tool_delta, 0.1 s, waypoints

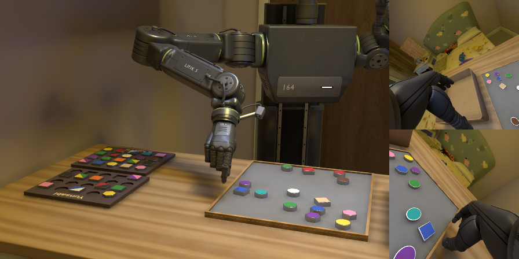R 72 359 1096, -1 100 0, -21 0 -98, 23, tips 13 15 105, 13 63 105, 5 36 63, -9 34 56, -18 33 50. L 423 42 1145, 0 100 0, -5 0 100, 81, tips 13 10 103, 18 -89 104, 3 -90 105, -11 -90 102, -24 -88 86. Base. Camera 415, 0 23 97, 100 -1 0

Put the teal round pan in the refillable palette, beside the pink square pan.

R577493514500501495500t500500500i499501500m500500500l500500500 L500500500500500500500 B500500500
